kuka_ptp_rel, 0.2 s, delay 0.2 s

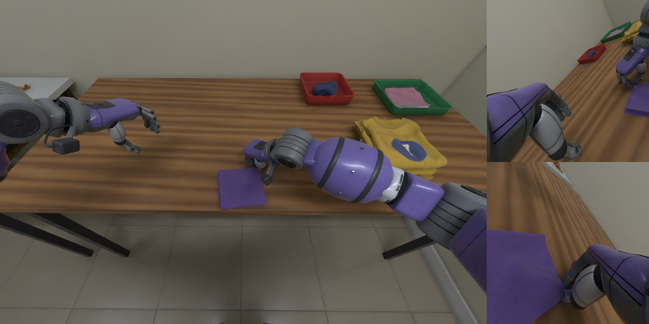R joints 76 34 -70 101 34 -55 21, 536 -40 15, 14 -8 -99, 72 69 5, 2, tips 15 41 123, 21 58 125, 4 58 125, -12 55 122. L joints 50 67 -20 121 67 -54 9, 502 240 178, 19 -12 -97, -84 49 -23, 49, tips 15 -15 124, 21 -79 125, 3 -80 126, -13 -80 122. Torso joints 412. Base. Head 0 52. Camera 168 0 505, 62 0 -78, 0 -100 0

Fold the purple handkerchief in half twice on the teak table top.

R: PTP_REL {A1 0.49, A2 -0.52, A3 0.12, A4 -0.29, A5 0.32, A6 -0.47, A7 -0.11}
R: GRIP(16.8)
R: SET_thumb({thumb_x -0.2, thumb_y -2.3, thumb_z -0.1})
R: SET_index({index_x 0.0, index_y 1.6, index_z 0.0})
R: SET_middle({middle_x 0.0, middle_y 1.6, middle_z 0.1})
R: SET_ring({ring_x 0.2, ring_y 3.0, ring_z -0.1})
L: PTP_REL {A1 -0.03, A2 0.03, A3 0.02, A4 0.05, A5 -0.01, A6 0.02, A7 0.04}
L: GRIP(49.4)
